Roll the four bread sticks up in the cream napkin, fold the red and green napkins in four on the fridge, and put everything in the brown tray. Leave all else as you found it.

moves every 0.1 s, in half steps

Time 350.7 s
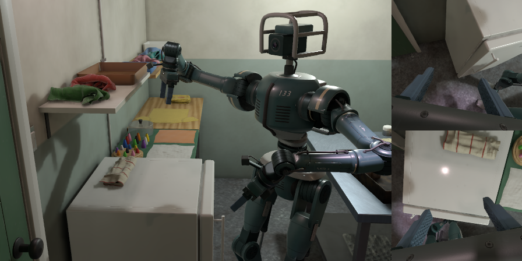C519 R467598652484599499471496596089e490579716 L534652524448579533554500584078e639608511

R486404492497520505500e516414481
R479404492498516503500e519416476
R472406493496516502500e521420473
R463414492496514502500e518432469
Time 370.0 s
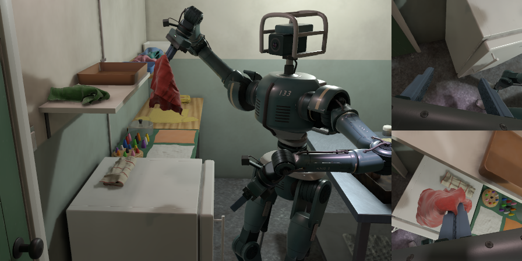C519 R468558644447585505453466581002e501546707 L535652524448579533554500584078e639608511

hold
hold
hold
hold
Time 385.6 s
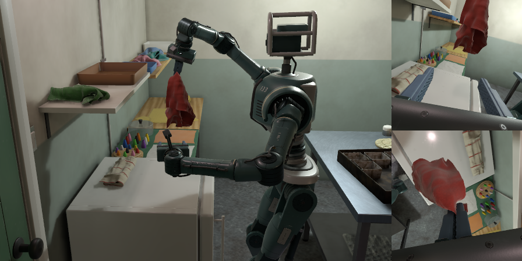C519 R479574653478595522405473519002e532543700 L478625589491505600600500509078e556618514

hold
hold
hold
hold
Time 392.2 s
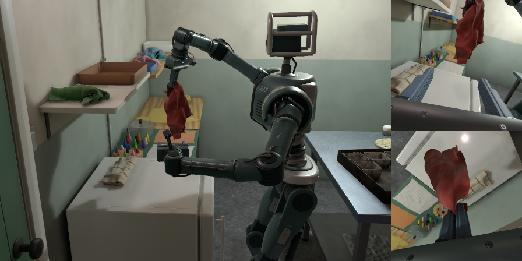C519 R474584653476596511446497416002e527552707 L478625589491505600600500509078e556618514

L502492517500504500496
L502484536497510501492e478520517
L501476554497518501500e463534532
L500470563496522500492e450536542
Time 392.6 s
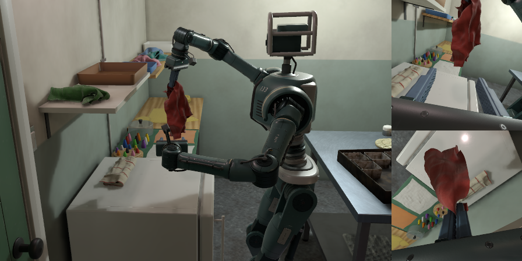C519 R474584653476596511446497416002e527552706 L479622596499506600600500501070e551622518

L502468568496522500500
L502468571495522501492
L501468570495522501500
L501466570496522500493
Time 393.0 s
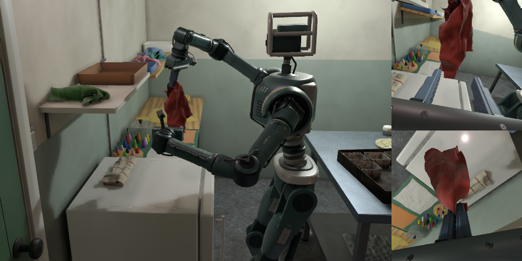C519 R474584653476596511446497416002e527552706 L479615610515510598599501484053e538625528

L501468570496522500500
L503470567497522501500e444486553
L501474554497518501500e454480543
L499482537497512501500e470486531
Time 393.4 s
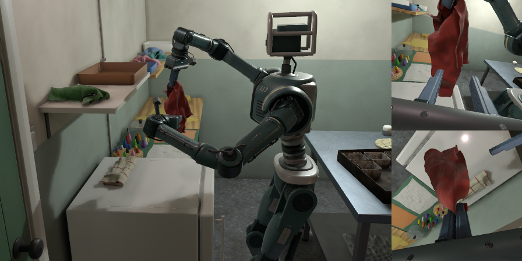C519 R474584653476596511446497416002e527552706 L479609624531513594595500469046e526622539

L502492517
L501498505500502500497
hold
hold
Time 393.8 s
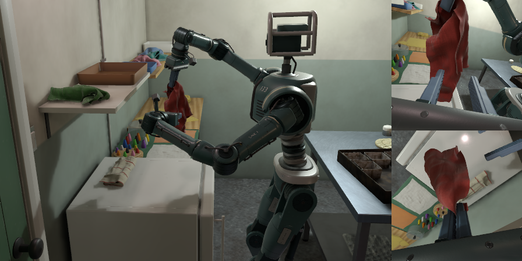C519 R474584653476596511446497416002e527552707 L479608626533514593594500466043e524622541

hold
hold
hold
L504502509
L509504519500500500497
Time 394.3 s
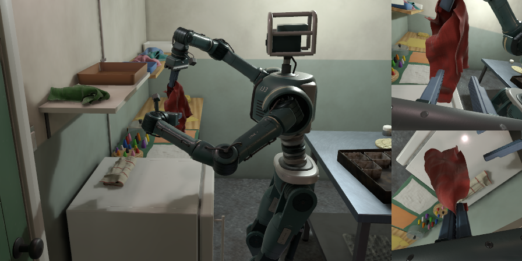C519 R474584653476596511446497416002e527552707 L480608628533514593594500466043e524622541

L515508530
L518510536
L516508535
L516506532
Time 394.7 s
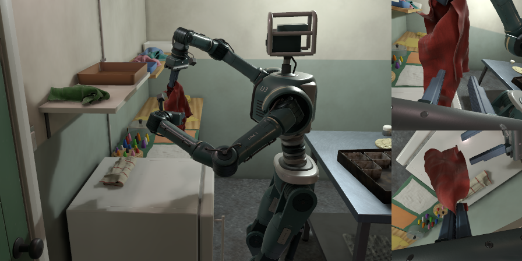C519 R474584653476597511446497416002e527552707 L483609635533514593594500466040e524624543

L513506526
L510506522
L507504520500500500497
L506502517
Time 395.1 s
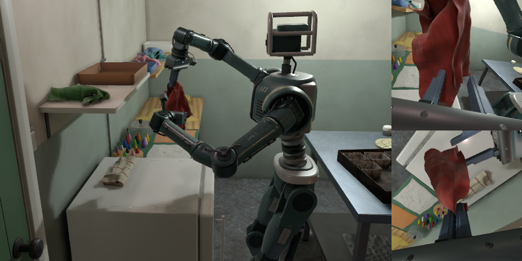C519 R474584653476596511446497416002e527552707 L485610640533514593594500466037e524626544

L505502515
L505502512
L502502508
hold
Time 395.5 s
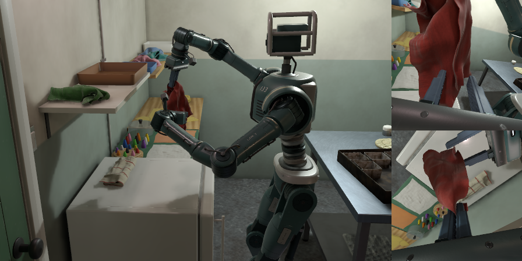C519 R474584653476596511446497416002e527552707 L486611642533514593594500466037e524626546

L501500503
hold
hold
hold
